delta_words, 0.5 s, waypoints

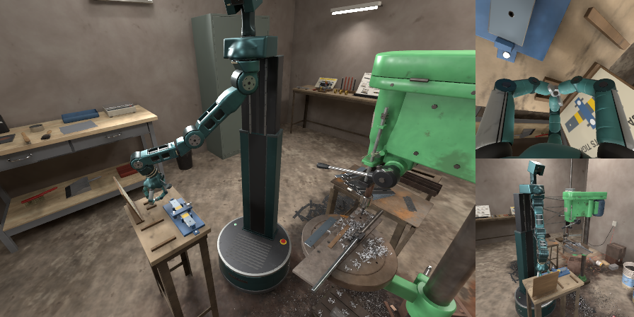R -453 684 845, -20 97 -14, -79 -24 -57, 12, tips 0 -14 135, 13 8 136, -12 7 136. Base. Camera 1503, -2 47 88, 100 4 0

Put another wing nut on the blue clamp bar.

R right 26 up 6 near 57 tipnear 4 cw 45 tipright 3 close 12t500502499i495494496m503497498 B500500500
